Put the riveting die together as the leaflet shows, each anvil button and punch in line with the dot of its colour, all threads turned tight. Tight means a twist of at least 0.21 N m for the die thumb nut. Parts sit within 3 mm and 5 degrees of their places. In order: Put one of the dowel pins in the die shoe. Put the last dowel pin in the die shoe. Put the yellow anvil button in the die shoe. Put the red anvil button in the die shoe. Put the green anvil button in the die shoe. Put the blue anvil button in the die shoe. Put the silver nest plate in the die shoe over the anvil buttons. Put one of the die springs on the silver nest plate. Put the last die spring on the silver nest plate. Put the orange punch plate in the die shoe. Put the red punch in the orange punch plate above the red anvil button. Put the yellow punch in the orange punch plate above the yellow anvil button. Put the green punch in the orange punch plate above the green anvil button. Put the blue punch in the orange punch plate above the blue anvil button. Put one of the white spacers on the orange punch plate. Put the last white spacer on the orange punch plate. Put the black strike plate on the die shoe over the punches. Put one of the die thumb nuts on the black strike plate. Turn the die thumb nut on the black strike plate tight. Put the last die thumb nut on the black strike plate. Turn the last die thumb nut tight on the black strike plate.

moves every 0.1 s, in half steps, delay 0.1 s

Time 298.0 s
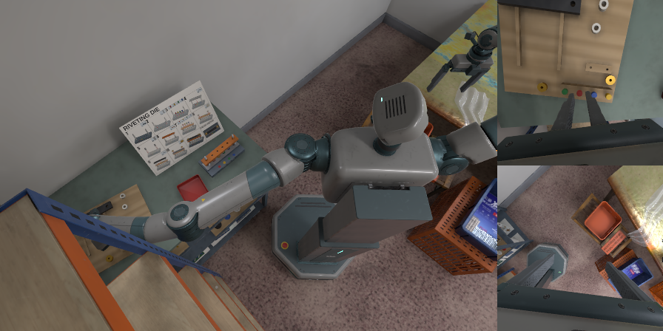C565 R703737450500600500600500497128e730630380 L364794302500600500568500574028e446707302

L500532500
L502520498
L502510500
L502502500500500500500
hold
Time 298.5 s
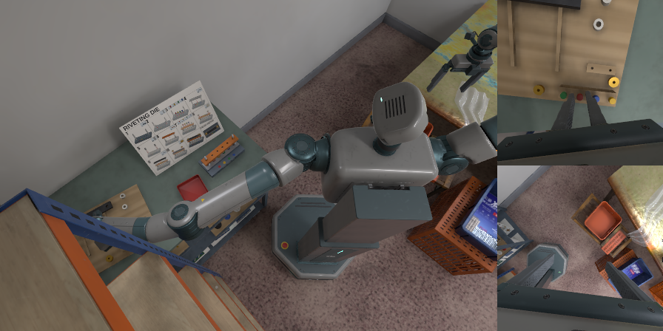C565 R703737450500600500600500497128e730630380 L363800302500600500568500574028e445711304

hold
hold
hold
L502496500500500500472
hold
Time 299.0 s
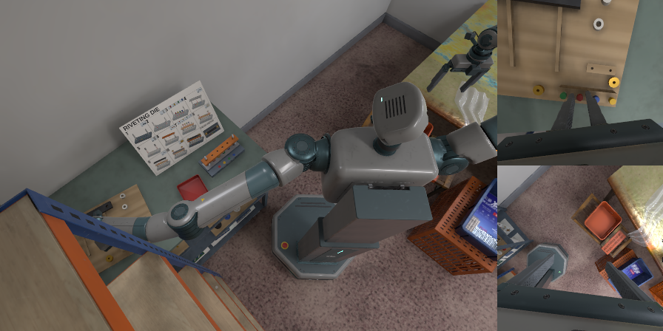C565 R703737450500600500600500497128e730630380 L363800302500600500568500574028e445711304

hold
hold
L502494500
L502476498
L502452498
L502416498
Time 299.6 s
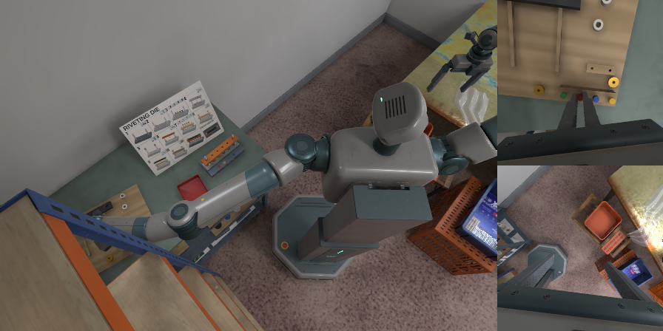C565 R703737450500600500600500497128e730630380 L363799302500600500568500574014e445711304

L505390505500498500500
L517382532500488500500e515412480
L530394569500478500500e521404479
L544420603500466500500e522406483
L555442624502460500500
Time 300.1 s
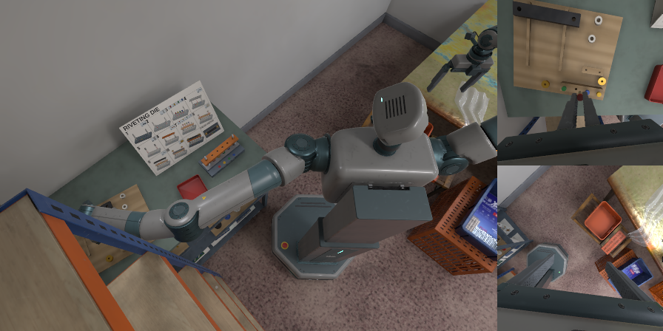C565 R703737450500600500600500497128e730630380 L365778308500600499562501578014e448697300

L565462632502454498500
L569472636502452500500
L575478633502450500500
L581480630502450500500
L586480627504450497500
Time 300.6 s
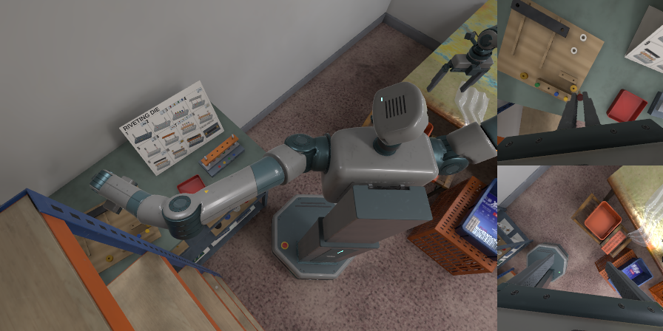C565 R703737450500600500600500497128e730630380 L378771335499600498535502594014e451681299

L590482625504450497500
L594482622504450499500
L597482620502448500500
L601480615502448500500
L606480613502448498500
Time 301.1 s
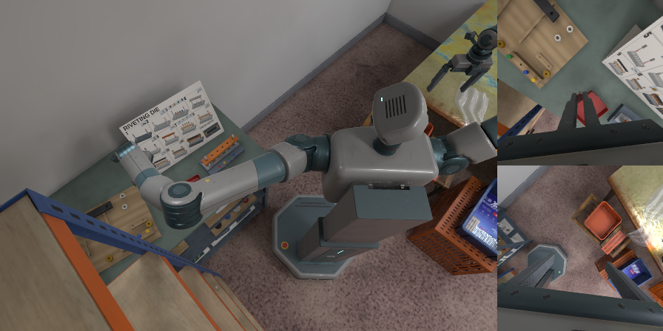C565 R703737450500600500600500497128e730630380 L396768359499600499500501600014e452670304

L610480608502450498500
L613482605502450498500
L617482599502450500500
L620482594502450500500
L623484590504450499500
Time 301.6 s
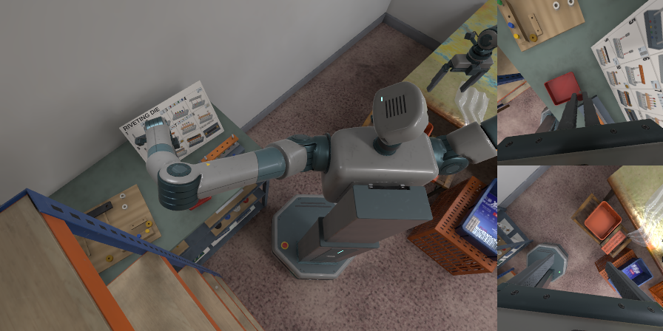C565 R703737450500600500600500497128e730630380 L420764383499600499462501593014e452657315

L627488587504450499500e493472551
L624500580504452497500
L617512571502456498500
L592524554502466498500
L563530536502478498500
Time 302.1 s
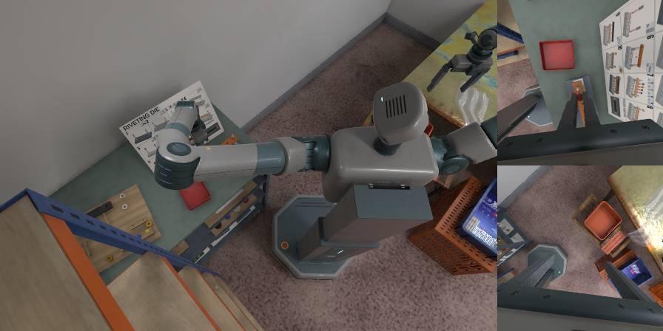C565 R703737450500600500600500497128e730630380 L442764398499600499437500578014e450653324

L535524517
hold
hold
hold
hold
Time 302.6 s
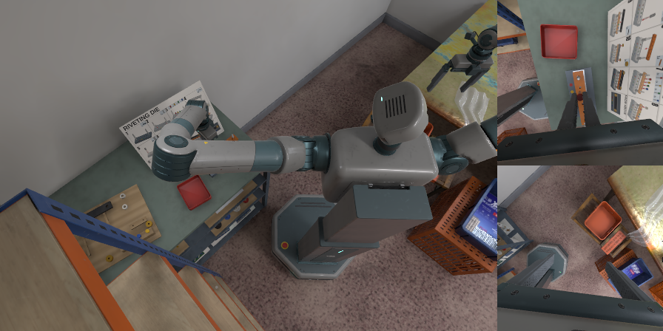C565 R703737450500600500600500497128e730630380 L447767401500600500432500573014e448653330

hold
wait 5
L500498498
hold
hold
L502510498502498502500
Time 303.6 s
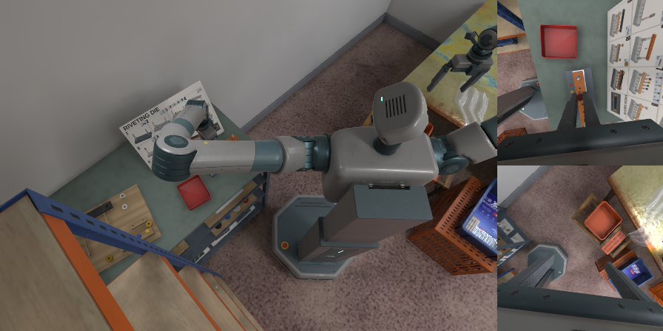C565 R703737450500600500600500497128e730630380 L447767401500600500432500573014e448654330

L502522498503498504500
L504538497503498504500
L504546497
L502546498
L502536498
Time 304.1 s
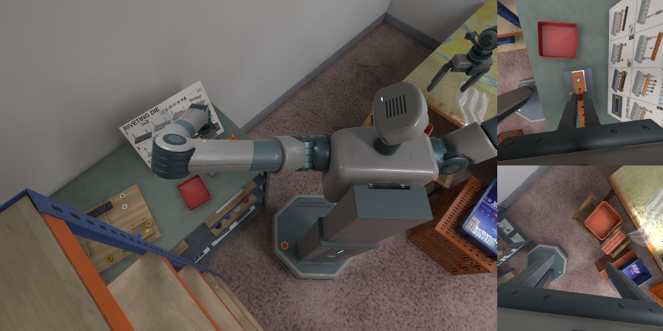C565 R703737450500600500600500497128e730630380 L448774401499600501431498572014e447655332

L500522498
hold
hold
L502498498
hold
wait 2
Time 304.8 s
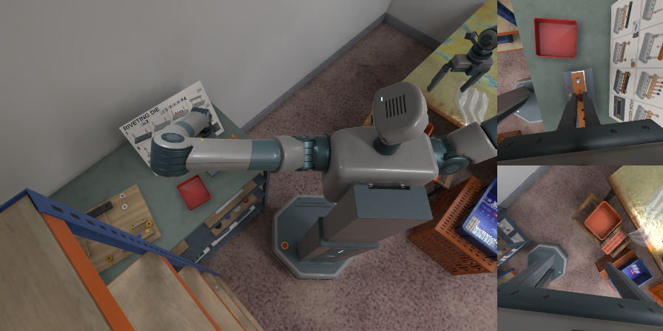C565 R703737450500600500600500497128e730630380 L448778401499600501431498572014e445657334

L502506498
L504516499502502500500
L504526499
L502532498
L502542498
L502550498
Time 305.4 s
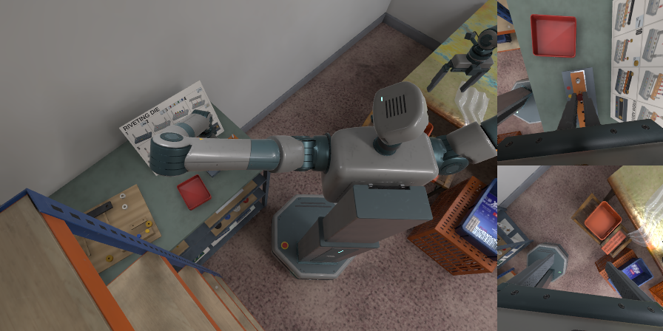C565 R703737450500600500600500497128e730630380 L448782401499600502432498573014e444659335

L500546498
L500536498
L500520498
hold
hold
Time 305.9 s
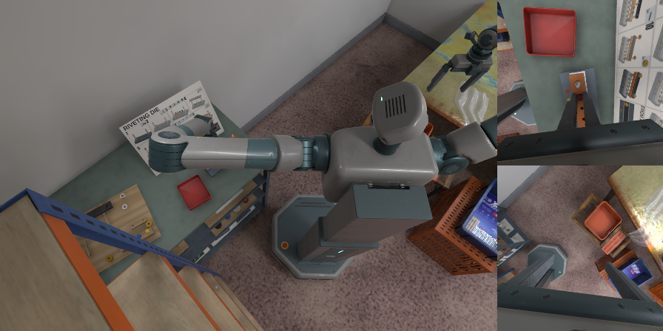C565 R703737450500600500600500497128e730630380 L448790401499600502432498573014e441663339

hold
hold
L502502498500500500514
hold
hold
hold
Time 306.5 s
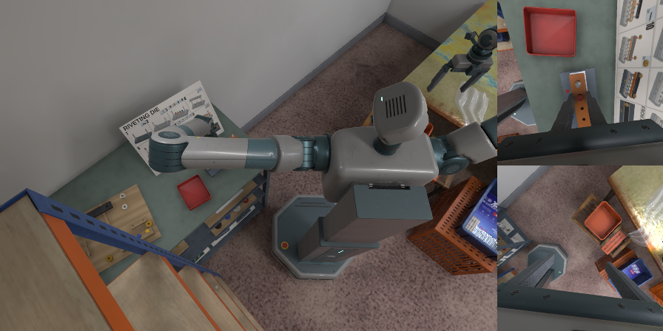C565 R703737450500600500600500497128e730630380 L448790401499600502432498573028e440663339

L502496500
L502480500e504496487
L499458496
L490428485
L477412465500498500500
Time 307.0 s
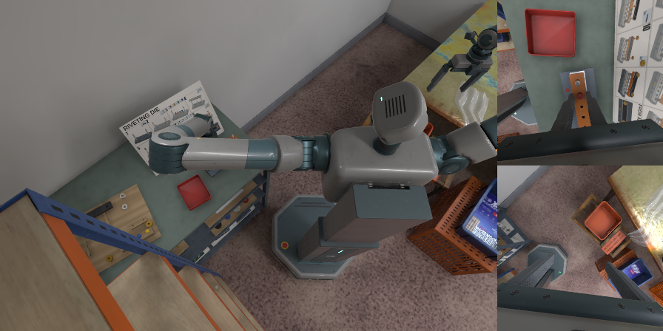C565 R703737450500600500600500497128e730630380 L447785401499600502432498573028e442661336

L455424438
L435450410500498498500
L420480392500498498500e543480417
L411500383e535496420
L409510381500496500500e528508427
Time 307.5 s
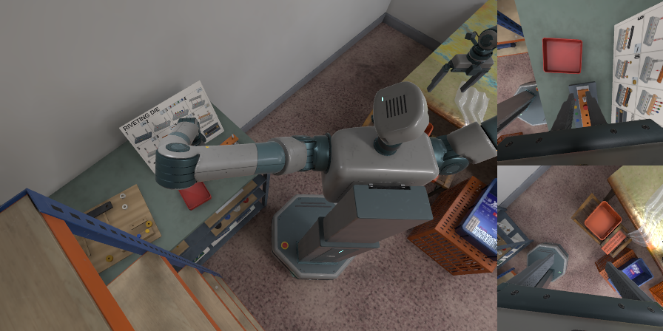C565 R703737450500600500600500497128e730630380 L437775387499600502431498572028e451653324

L411514381498496500500e523514436
L411516381e520522439
L413516381
L413516379498498500500
L411516379
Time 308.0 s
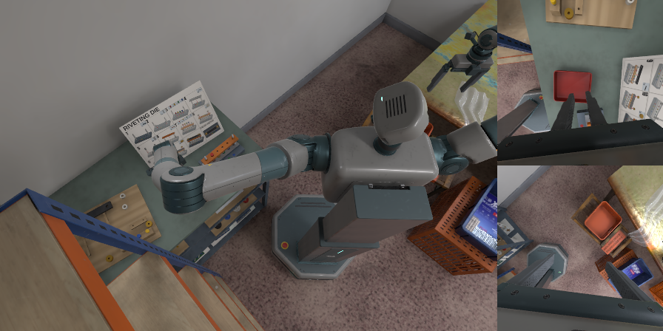C565 R703737450500600500600500497128e730630380 L417779361500600502429499571028e456658307

L411516379498496500500
L411516381
L411516381
L411516383498498502500
L411520383498496502500
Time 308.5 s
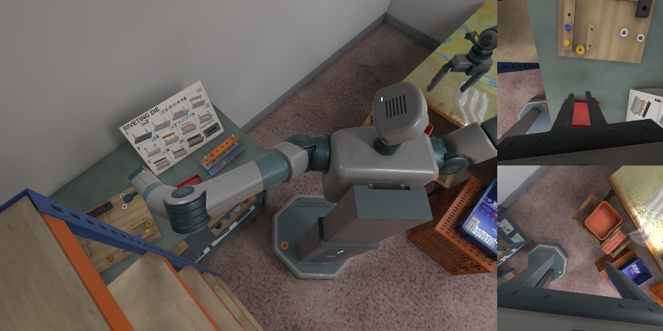C565 R703737450500600500600500497128e730630380 L400782339500600502428499570028e457665300

L413524385
L418534390
L426542401498498500500
L445546425
L463544453
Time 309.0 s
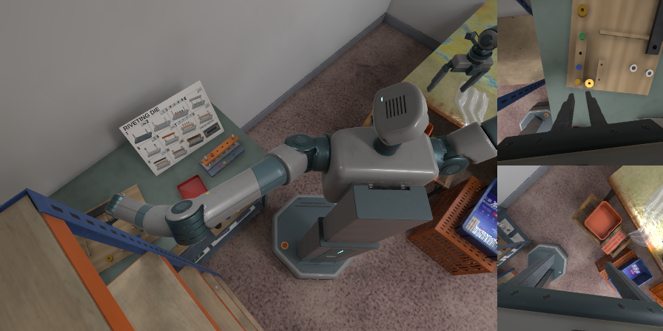C565 R703737450500600500600500497128e730630380 L383789317501600502427499568028e455679295

L483530476
hold
hold
hold
hold
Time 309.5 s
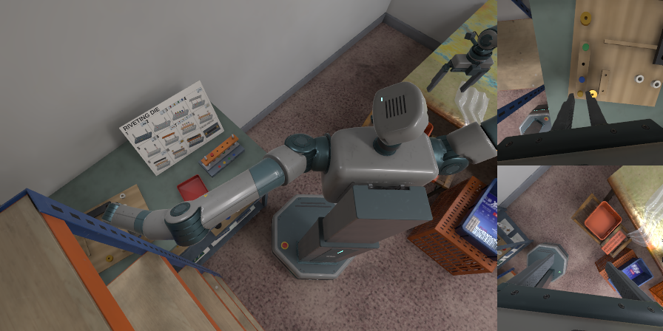C565 R703737450500600500600500497128e730630380 L380794313500600501427500568028e453686296

L500498500
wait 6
L502498500
hold
hold
L504512499
L504526499498500500500
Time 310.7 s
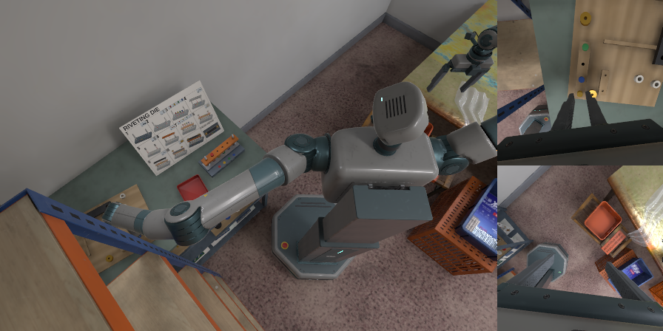C565 R703737450500600500600500497128e730630380 L380794313500600501427500568028e452686296

L504536499
L502534500
L500522500
L500510498
hold
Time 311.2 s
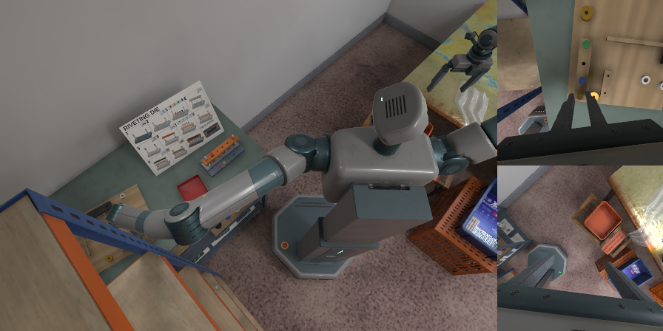C565 R703737450500600500600500497128e730630380 L380800313500600500427500568028e451689297

hold
hold
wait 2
L502498500500500502472
hold
hold
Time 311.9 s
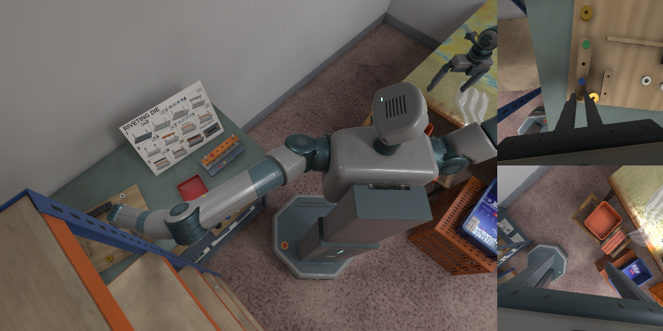C565 R703737450500600500600500497128e730630380 L380800313500600500427500568014e451690297

hold
L502486500
L502466500
L502436498
L504402497
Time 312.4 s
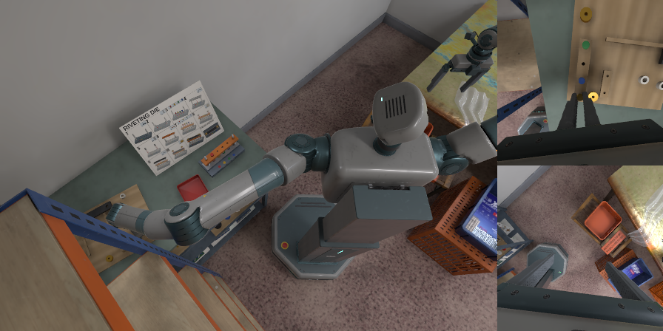C565 R703737450500600500600500497128e730630380 L380796313499600500427500568014e452687296

L508384517
L519386550
L530406587
L542432615
L550454628502502498500
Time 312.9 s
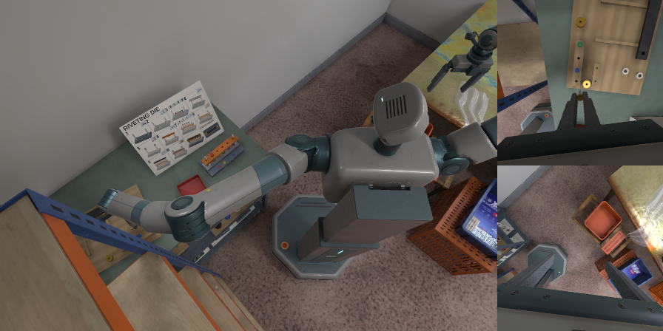C565 R703737450500600500600500497128e730630380 L383777321499600499427500568014e455675297

L557468633
L563476635502504498500
L569480632
L574482629
L580482626502502500500
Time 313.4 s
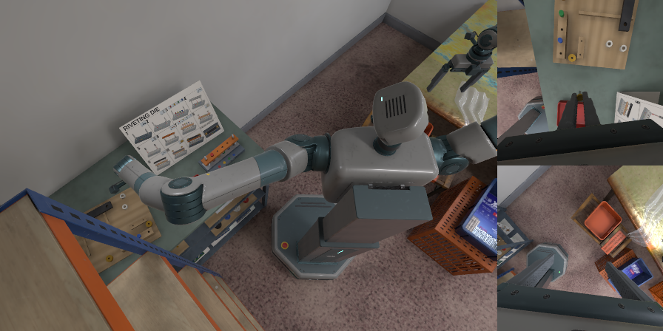C565 R703737450500600500600500497128e730630380 L396771351499600499428500569014e455661307

L586482623502502500500
L591482621
L595482616502502498500
L600482611502502498500
L604482607502504498500
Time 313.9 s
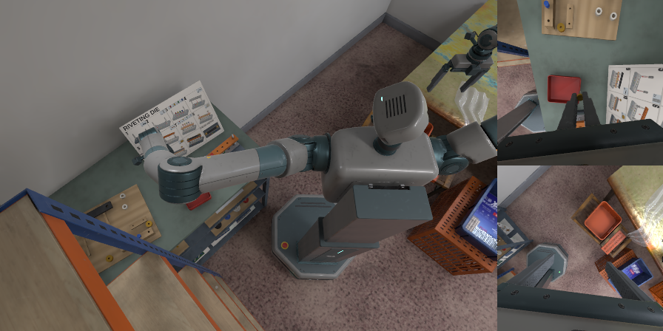C565 R703737450500600500600500497128e730630380 L413768376499600499429500570014e453653317

L609482602e492476547
L612482598e493480549
L616482593502502500500e491484552
L621488588
L625498584502502500500
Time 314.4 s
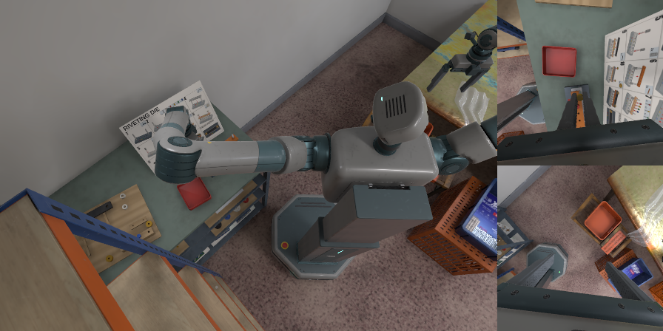C565 R703737450500600500600500497128e730630380 L436765396499600499430500571014e452648329

L615522571502502498500
L593550556
L563568536502502498500
L535570517
L515552506
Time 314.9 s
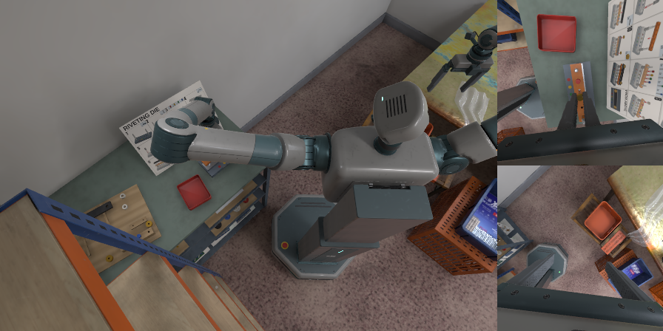C565 R703737450500600500600500497128e730630380 L453772407500600499431500572014e447650340

L504530499
hold
hold
hold
hold
hold
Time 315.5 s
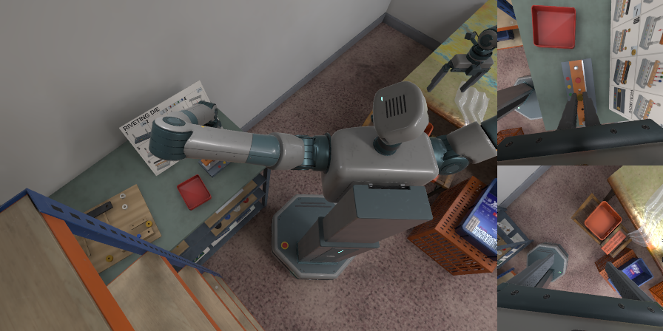C565 R703737450500600500600500497128e730630380 L454778407500600500431500572014e444654344

hold
hold
hold
hold
L499498496
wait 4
L502504498
L503514495502500502500
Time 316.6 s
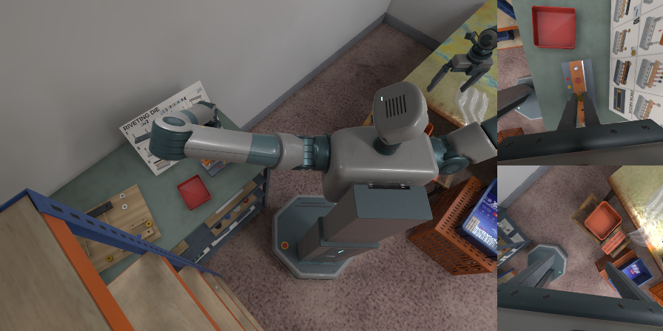C565 R703737450500600500600500497128e730630380 L453778407500600500431500572014e444654344

L503524495
L501532496
L502542498
L500550498
L502546498
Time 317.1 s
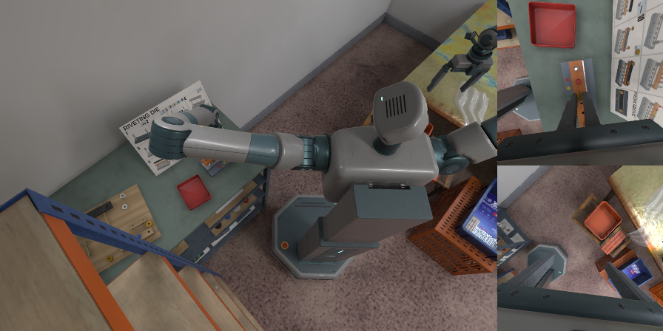C565 R703737450500600500600500497128e730630380 L454783407499600501431499572014e443656346

L500534498
L502518498
hold
hold
hold
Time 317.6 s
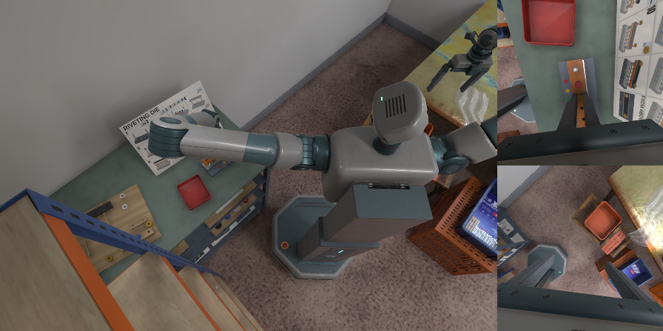C565 R703737450500600500600500497128e730630380 L454790407499600501431499572014e440661349

hold
L500500500500500500514
hold
hold
L502498498
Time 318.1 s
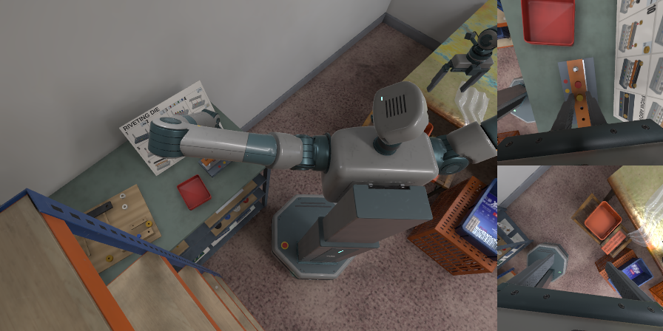C565 R703737450500600500600500497128e730630380 L453790407499600501431499572028e440661349

L502494498
L502478498
L499454496
L488428484500502500500
L473412467498502500500e542438442
L449424438498502502500
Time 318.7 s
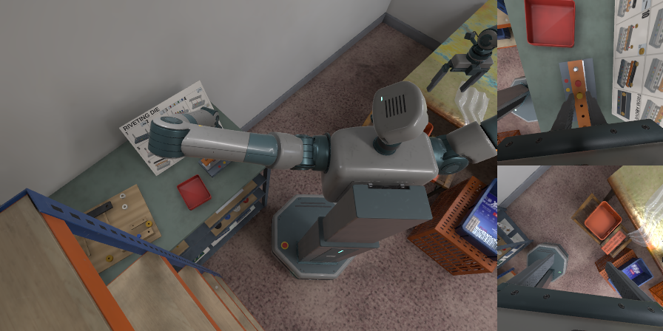C565 R703737450500600500600500497128e730630380 L453784406499600501431499573028e442657347

L427448413498502502500
L409478395496502503500
L402496390496502503500
L400506389496502503500
L400510389496504503500
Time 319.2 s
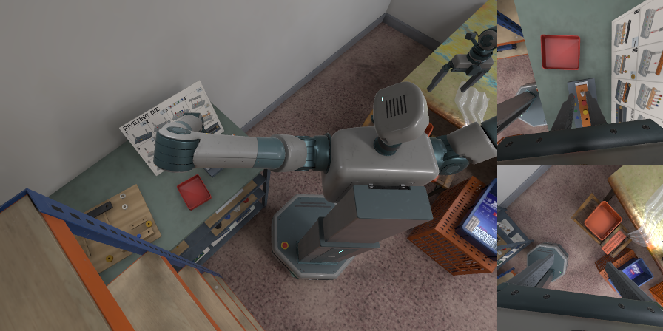C565 R703737450500600500600500497128e730630380 L437775388498600499433499574028e452648329

L402510386497504505500
L402510386
L402510386497502505500
L402510386495502505500e505532447
L402512386495504505500
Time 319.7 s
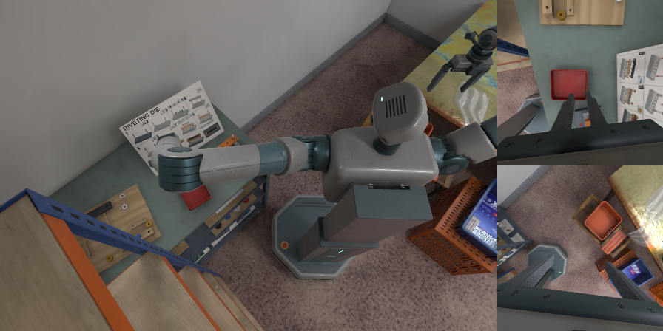C565 R703737450500600500600500497128e730630380 L419777368496600498434499575028e454650319

L402512386
L402512386497504505500
L402512386
L402510386495502505500
L402510388495502505500
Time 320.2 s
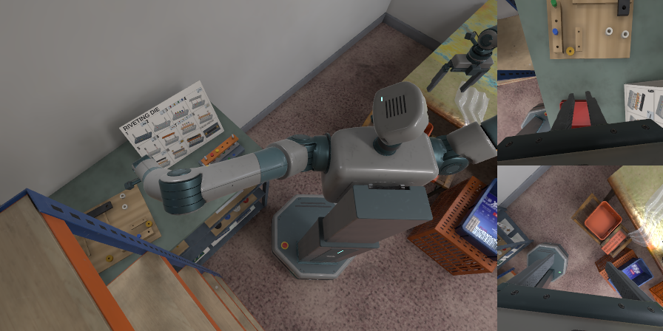C565 R703737450500600500600500497128e730630380 L398780346494600496436499577028e455659308

L402510388
L402512388497504505500
L400512389497504505500
L400512389495504505500
L402514388
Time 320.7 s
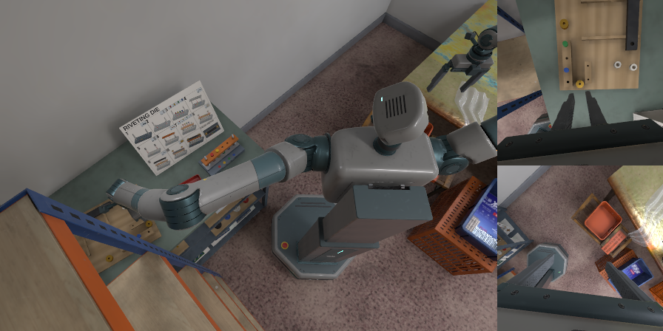C565 R703737450500600500600500497128e730630380 L378783323492600494437500578028e452672303

L402518390495502505500
L409526397497502505500
L417536409497502505500
L438540430497502505500
L457540453
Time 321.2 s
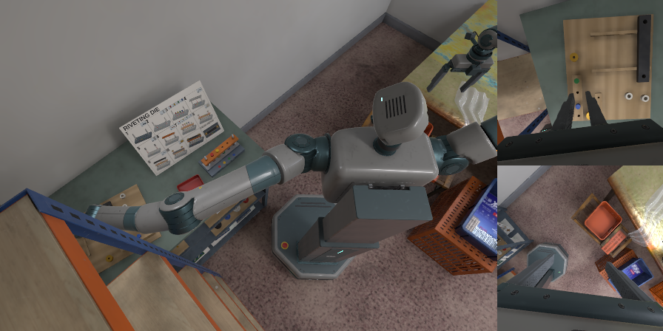C565 R703737450500600500600500497128e730630380 L359787302491599493439500579028e446692305

L479526477
L490512489
L497502496
hold
hold
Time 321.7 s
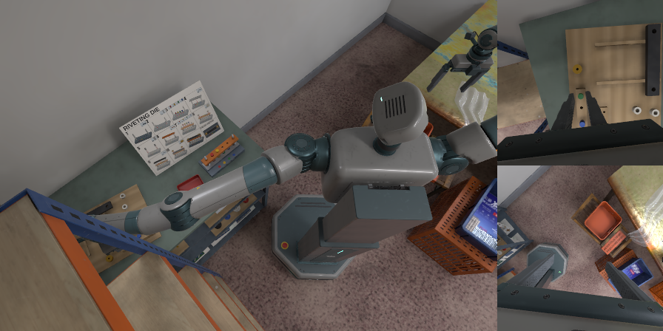C565 R703737450500600500600500497128e730630380 L354793296489599492439500579028e442703309

hold
hold
hold
hold
hold
hold
